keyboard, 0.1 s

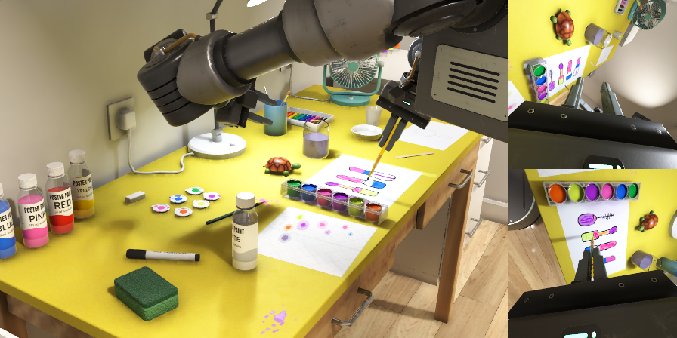R 286 466 1228, -31 94 16, -84 -34 42, 6. L 34 413 1270, 70 47 54, 21 -86 47, 33. Camera 591, 0 40 92, 100 -1 0

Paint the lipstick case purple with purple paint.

R> a14 r4 s15 q1 x5
